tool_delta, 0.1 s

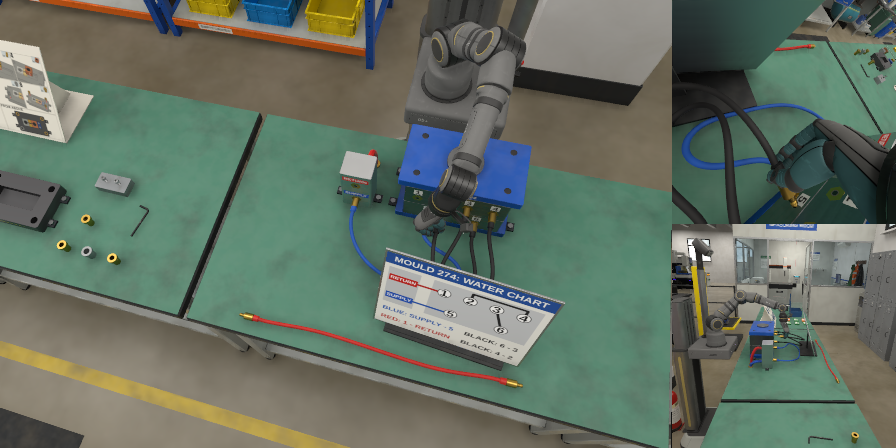R 171 1137 477, 38 92 1, -92 38 -7, 9, tips 11 25 105, 15 47 106, 2 47 104. Base. Camera 1268, -6 91 41, 100 7 0

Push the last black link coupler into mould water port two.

R492498501493501499491t504528489i502482492m501493497 B500500500
